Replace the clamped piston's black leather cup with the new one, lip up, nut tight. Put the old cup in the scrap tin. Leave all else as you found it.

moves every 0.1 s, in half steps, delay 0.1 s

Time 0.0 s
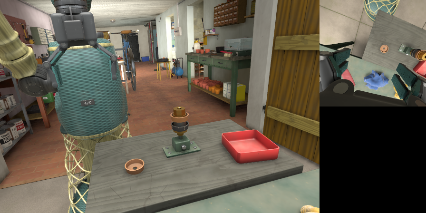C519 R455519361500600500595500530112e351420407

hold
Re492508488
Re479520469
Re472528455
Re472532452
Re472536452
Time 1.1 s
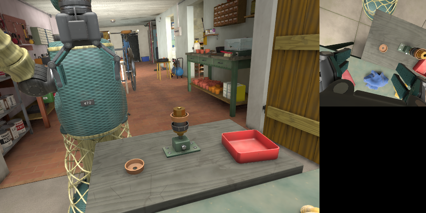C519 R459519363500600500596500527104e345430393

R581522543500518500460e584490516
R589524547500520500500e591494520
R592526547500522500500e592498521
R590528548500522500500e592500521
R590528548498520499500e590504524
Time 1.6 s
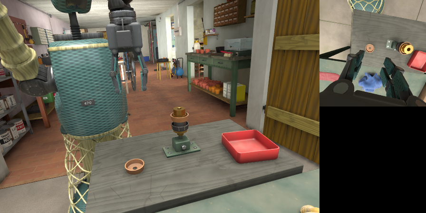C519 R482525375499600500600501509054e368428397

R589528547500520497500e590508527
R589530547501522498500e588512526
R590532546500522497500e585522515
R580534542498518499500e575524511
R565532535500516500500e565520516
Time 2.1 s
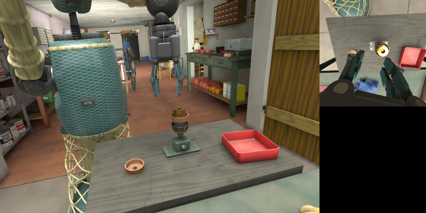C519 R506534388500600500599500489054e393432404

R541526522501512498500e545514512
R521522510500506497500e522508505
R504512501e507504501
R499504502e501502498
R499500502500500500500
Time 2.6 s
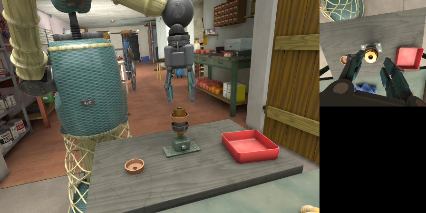C519 R514540392500600500598500482054e403435406

R500500500
hold
hold
R496508502500508500500
R493518502500518500500
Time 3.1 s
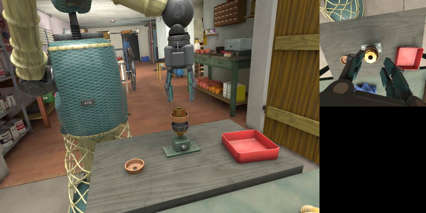C519 R514540392500600500598500481054e403435406

R492526503500524500500
R493528502500528500500
R496530499500530500500
R499530502500530500500e515500513
R500524500500524500500e512502510
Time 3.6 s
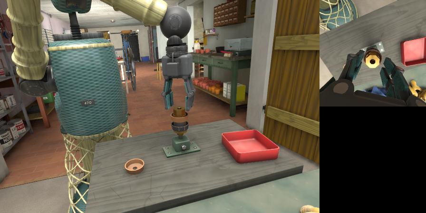C519 R512547392500600500590500457054e406434410

R500516500500516500500e509500508
Re505500504
R500500500498502499500
hold
R500500500500500500460
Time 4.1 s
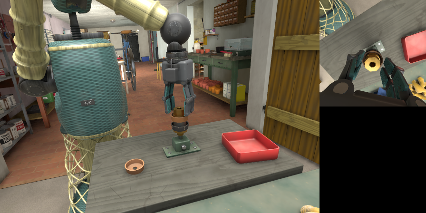C519 R512550392500600500586500448054e408434412

R500500500500500500460
R500500500500500500460
R500498500500500500461
hold
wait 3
R500498500500454500500e487516465
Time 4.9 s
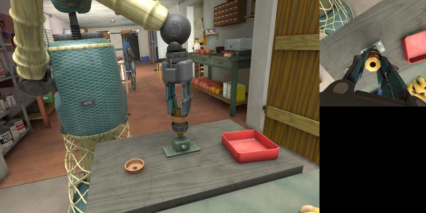C519 R512550392500600500586500448035e408434412

R500498500500408500500
R501498498500390500500e471540423
R501498498502388501500
R501498498502388501500e474550425
R498500499502388501500
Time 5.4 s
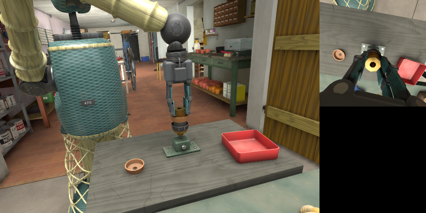C519 R512550392500600499598500521035e403441398

R498500499502388501500e481554436
R498500499502390501500
R500500497502390501500e487558444
R500500497500390503500
R500500497500390503500e492556454
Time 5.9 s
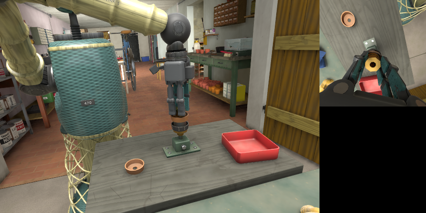C519 R512550393501600500531500595035e398455382

R498500496502388501500
R498500496502388501500e494554461
R498500496502390501500e494554464
R498500496502392501500e496552468
R498500496502392501500e498550472
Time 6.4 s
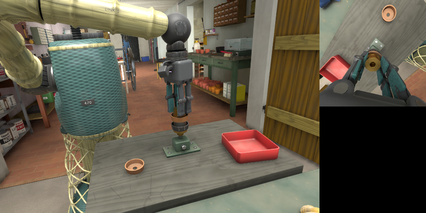C519 R512550393501600500434501575035e396469371

R498500496500394503500e500548476
R498500496500394503500
R498500496500394503500e503542481
R500500494500394503500
R500500494500394503500e505538485
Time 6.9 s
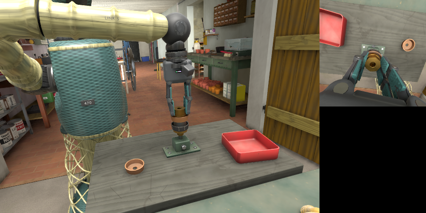C519 R512550393501600500401501484035e395481364

R500500494499394502500e505540485
R500500494499394502500
R500500494499394502500e505532491
R500500494499406502500
R500500494499426502500e505522494
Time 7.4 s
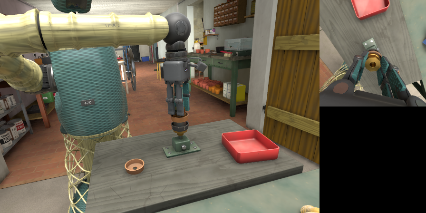C519 R512550393501600501460501409035e396491361

R498500496499454502500
R498500496499480502500
hold
hold
R498500496499500502519
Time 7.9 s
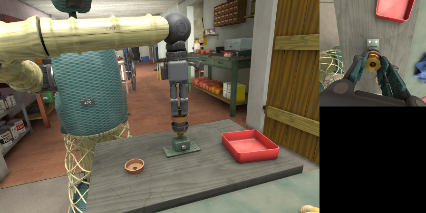C519 R512550393500600501497501400035e396494360

hold
hold
hold
R502500501500508500500
R502500501500546500500e497490503
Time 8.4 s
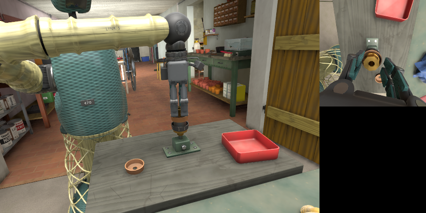C519 R512550392500600500497500400054e396494360

R500500500498584499500e499478507
R500498503497602500500e498468511
R500498503500604500500
R502500501500606500500e498466511
R498498499500606500500
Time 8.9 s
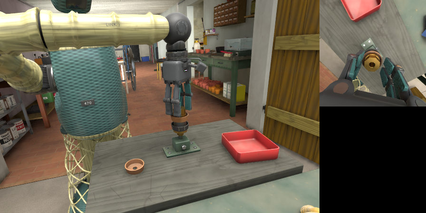C519 R512550392500600500432500427054e396488362

R500500500500604500500e498464514
R500498503498606499500e498468514
R500500500498606499500
R500498500500606500500e500458521
R500498500500604500500
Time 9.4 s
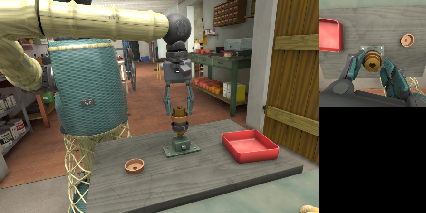C519 R512550392500600500402500518054e395477366

R502500501500604500500e503458524
R500500503500606500500
R499500502500608500500e504454530
R500498500498610499500e504454532
R500498500498612499500
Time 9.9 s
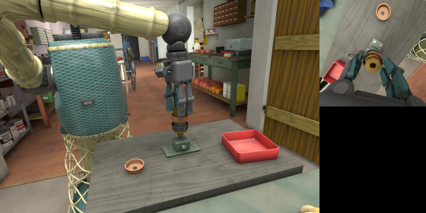C519 R512550392500600500462500593054e396465374

R502498501500610500500e509450542
R500498503500610500500e512454542
R500500500500610500500
R500500500500610500500e513448553
R500498503498610499500e516452556
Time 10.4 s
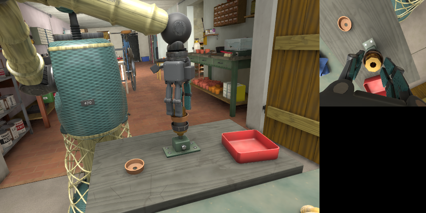C519 R512550392500600500561500579054e399451385

R502498501498610499500
R502500501500610500500e522454566
R500498503500610500500e523458565
R500500500500608500500
R500500500500600500500e523468565
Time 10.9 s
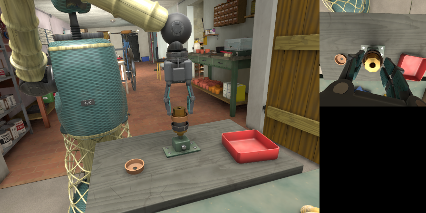C519 R512550393500600500599500487054e404439402

R502500501498588499500e515480544
R500500500500560500500e506492518
R498498499500532500500e499498502
R500500500500512500500
hold
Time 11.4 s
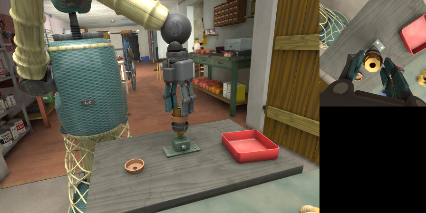C519 R512550392500600500569500427054e408434412

R500500500500500500500
R500498500500500500460
R500498500500500500460
R500500500500500500460
R500500500500500500464
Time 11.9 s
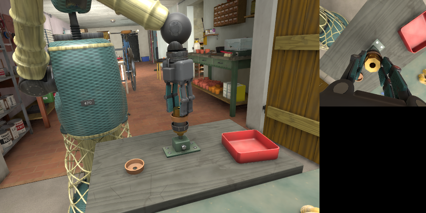C519 R512550393500600500568500426036e408434412

R500500500500492500500
R500500500500454500500
R500500500500412500500e475530437
R500500500500392500500
R498500499501388498500e471546423
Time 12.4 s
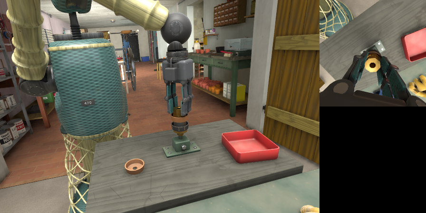C519 R512550393500600499588500453036e406437406

R500500500503388500500e473552424
R501500498502390501500e477554428
R501500498502390501500
R501500498502390501500e484554442
R501500498500388500500
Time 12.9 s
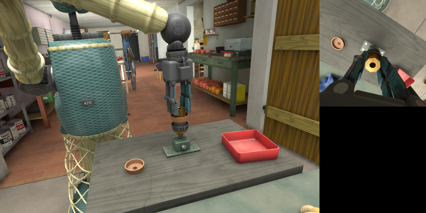C519 R512550393500600500585500553036e399450387

R501500498501388498500e488556450
R501502498503390500500e489558451
R501502498502390501500e491556455
R500502500503388500500
R500502500503390500500e494554464
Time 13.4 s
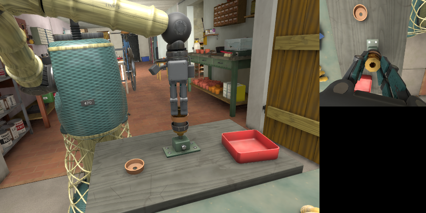C519 R512550393499600499497501600035e397464375

R500502500503392500500e495554466
R500502500503392500500e496552470
R500502500502394501500e499550473
R500502500502394501500
R500502500503394503500e501544480
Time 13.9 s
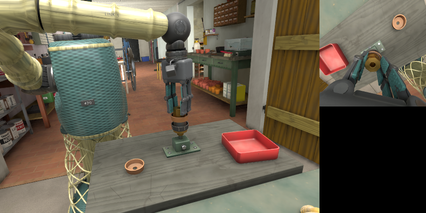C519 R512550393501600499413501550035e395476367

R500502500503394503500e503546481
R500502500502394504500e506544484
R500502500500396503500e506538487
R500502500500396503500e505536488
R498502499500394503500e506536490
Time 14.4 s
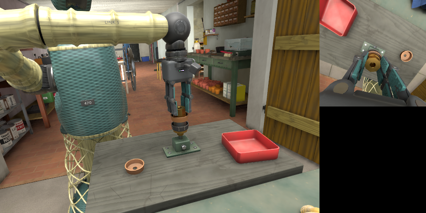C519 R512550393501600500411501454035e395487362

R498502499500394503500e505532491
R498502499499394504500e508530494
R498502499497410503500
R498502499499446502500
R498502499499476502500e503506500
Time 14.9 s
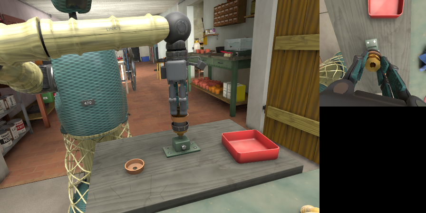C519 R512549393501600501486501401035e396496359

hold
hold
hold
R498502499499500502519
hold
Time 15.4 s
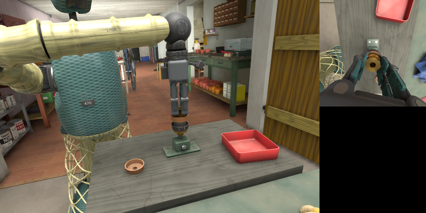C519 R512549393501600501497501400035e396497359

hold
hold
R500498503499522502500
R499500502499562502500e499482504
R500500500498594499500e498478506
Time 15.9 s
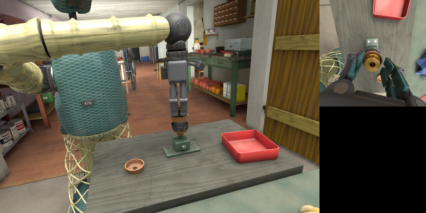C519 R512550393500600500484500401054e396496360

R500500500498604499500
R499498502500606500500e497468510
R500498503500606500500
R500500500500604500500e497470510
R500498500498604499500e497470510
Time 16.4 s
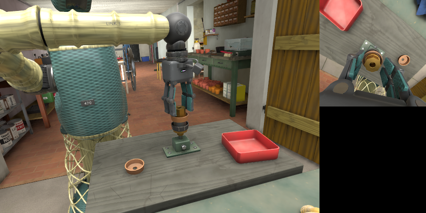C519 R512550393500600500409500458054e396487362

R500500500498606499500
R500500500500606500500e498460517
R502498501500604500500e500466516
R502500501500604500500
R500500500498606499500e499456523
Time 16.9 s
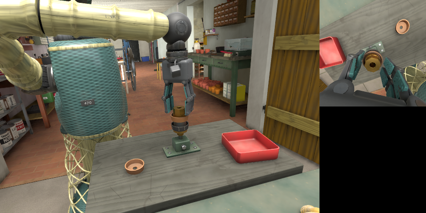C519 R512550393500600500415500553054e396478366

R500498503498608499500
R499498502500610500500e503456527
R500498500500610500500
R500500500500610500500e504454532
R500498500498610499500
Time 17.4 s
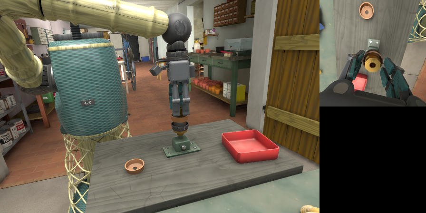C519 R512550393500600500502500600054e396465374

R502500501498610499500e507450541
R502498501500610500500
R500500500501610498500e511452546
R500498500500610500500e512452550
R500498503500610500500
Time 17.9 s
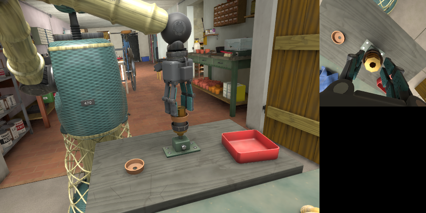C519 R512550393500600500587500549054e399451385

R502498501498610499500e519452561
R500500503498610499500
R500500500500612500500e522458566
R500498500500608500500
R500500500500578500500
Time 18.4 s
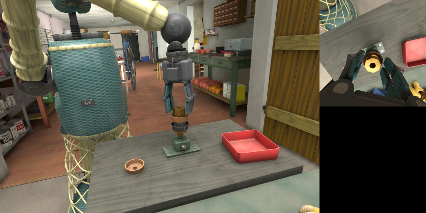C519 R512550393500600500586500449054e404439403

R500500500500542500500
R500500500500516500500e502496507
hold
R500498500500500500500
R499500502500500500460
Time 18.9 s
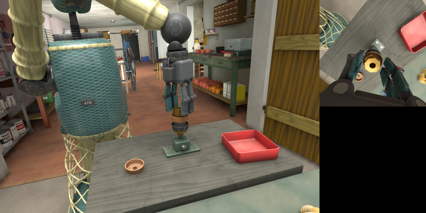C519 R512550393500600500567500426054e407435410

R500500500500500500460
R500500500500500500460
R499500502500500500490
R499500502500496500490
R499500502500462500490
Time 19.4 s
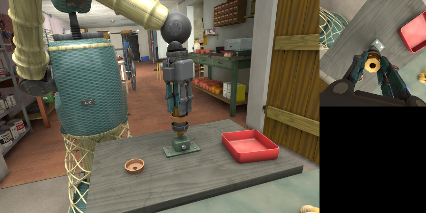C519 R512550393500600500567500426036e407435410

R499500502500418500500e479528442
R500500500500394500500
R498500499502388501500e473548424
R500500500502388501500
R500500500502388501500e478554431
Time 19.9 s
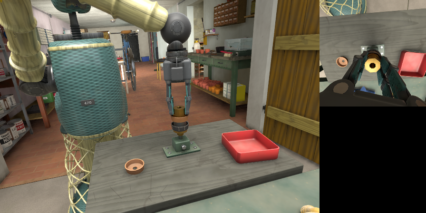C519 R512550393500600499600500499036e402442397

R501500498502388501500
R501500498502388501500e484558439
R501500498502388501500
R501500498502388501500e490556450
R501500498500390500500
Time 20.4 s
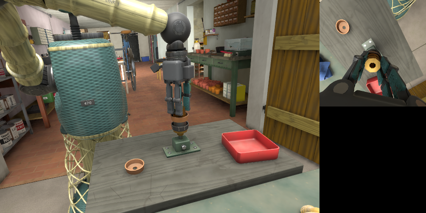C519 R512550393500600500551500586036e398456381

R501500498500390500500e493554459
R503500500500388500500
R502500501500388500500e496554465
R502500501502390501500
R502500501503392500500e498548472
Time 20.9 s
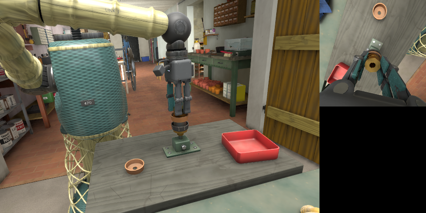C519 R512550393500600499452500588036e396469371

R502500501503394500500e499550473
R502500501502394501500
R502500501502394501500e501544480
R499500502502394501500
R499500502503396503500e502544483
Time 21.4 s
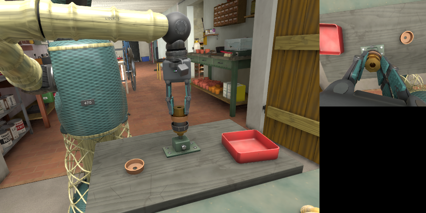C519 R512550393501600499400501507036e395481365

R499500502503394503500
R499500502500394503500e506542487
R499500502500394503500
R499500502500394503500e505532491
R499500502500394503500
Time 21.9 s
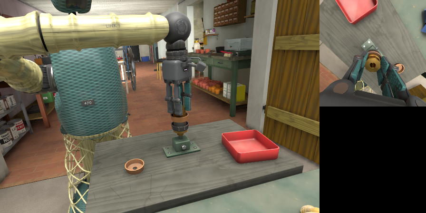C519 R512549393501600500440500420036e396491361

R497500500500406503500e505528494
R497500500499438502500
R497500500499468502500
hold
hold
